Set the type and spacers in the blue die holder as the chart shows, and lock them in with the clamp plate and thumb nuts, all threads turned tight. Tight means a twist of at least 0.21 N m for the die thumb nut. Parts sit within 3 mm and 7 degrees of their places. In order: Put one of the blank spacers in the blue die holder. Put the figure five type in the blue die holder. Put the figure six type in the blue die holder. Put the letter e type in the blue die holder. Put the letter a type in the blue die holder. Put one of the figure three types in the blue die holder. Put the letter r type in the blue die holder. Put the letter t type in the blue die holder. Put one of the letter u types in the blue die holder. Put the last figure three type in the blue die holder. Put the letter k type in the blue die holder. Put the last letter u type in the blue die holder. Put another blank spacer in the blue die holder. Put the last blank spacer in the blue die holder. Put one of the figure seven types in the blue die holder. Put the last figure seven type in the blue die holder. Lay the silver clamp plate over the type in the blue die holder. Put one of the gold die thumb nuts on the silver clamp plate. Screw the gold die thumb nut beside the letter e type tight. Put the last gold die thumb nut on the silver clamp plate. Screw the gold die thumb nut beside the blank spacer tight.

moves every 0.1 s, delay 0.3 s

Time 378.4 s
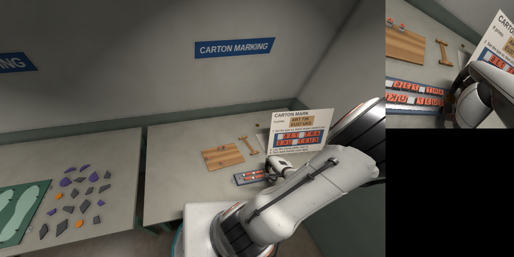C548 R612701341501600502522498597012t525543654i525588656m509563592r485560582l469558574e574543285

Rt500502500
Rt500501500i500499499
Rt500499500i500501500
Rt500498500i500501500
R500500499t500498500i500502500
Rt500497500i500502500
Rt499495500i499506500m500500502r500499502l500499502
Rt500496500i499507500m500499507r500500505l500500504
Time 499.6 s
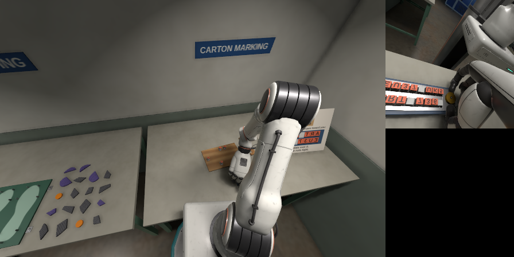C548 R568702333500600498474498403018t516539653i529591655m509564589r486560580l469559573e555551315

R499494499500468500500t509502501i496501502
R500498498499454500500t508503500i497501501m500499512r500499510l501498508
R500500498499447499500i499500500m500501504r500500503l500500503
R500499499500450499500
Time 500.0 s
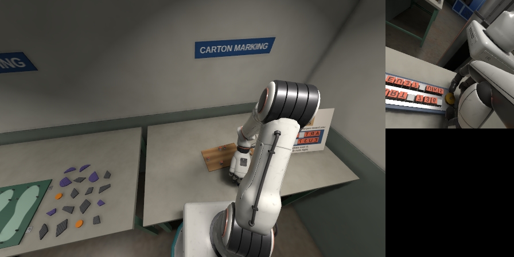C548 R568701332500600499488499401022t516535655i527593655m509563592r486559582l469558575e552549314

R499499499500469499500t500501500
hold
hold
hold
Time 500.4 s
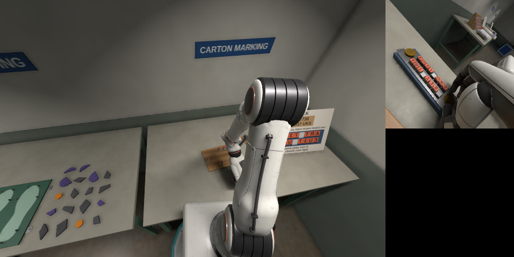C548 R569700332500600499557499418019t524538655i524595656m509562605r486557593l470555584e542545309

R501493499
R501485499t500497500i500503500
R500475499t499491504i499509504
R500465499t495488513i497514514
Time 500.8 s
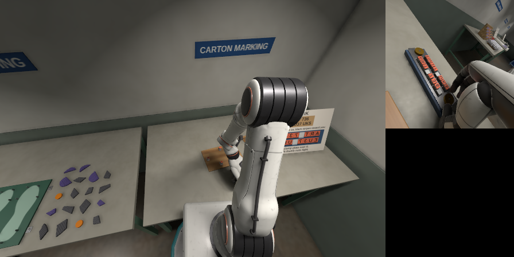C548 R568700332501600499564498424019t524538655i524595656m509562605r486557593l470555585e540544308

R500453499t497486519i497516521
R500446499t500486517i499512516
R500447499t502491509i500506507
R500452500t501496503i501502501
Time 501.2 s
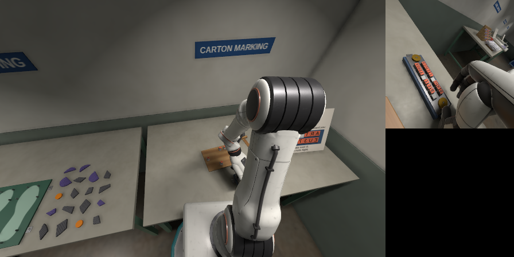C548 R569687332501600499564498423035t521528663i522607666m509562605r486557593l470555585e539537293

R499465500i500501500
R500476500t500499500
R500489500t500499500
hold
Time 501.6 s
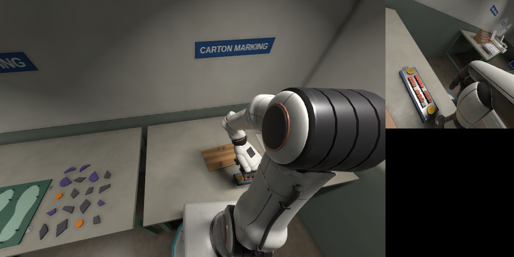C547 R568667332501600499564499424051t522517677i521616678m509562605r486557593l470555585e538533279

R500500500
hold
hold
hold
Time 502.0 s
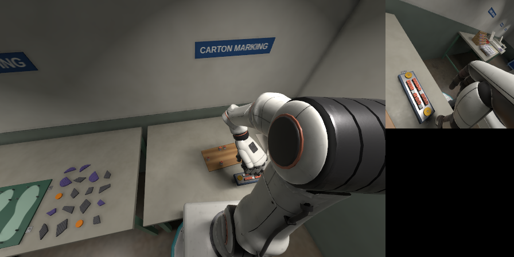C548 R568660332501600499564498423052t522517677i521616678m509562605r486557593l470555585e538532274

hold
hold
hold
hold
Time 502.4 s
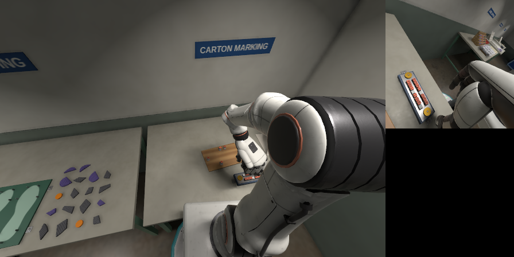C548 R568660332501600499564498423052t522517677i521616678m509562605r486557593l470555585e538532274

hold
hold
hold
hold
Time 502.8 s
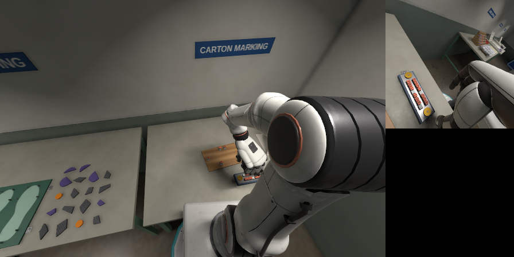C548 R568660332501600499564498423052t522517677i521616678m509562605r486557593l470555585e538532274

done
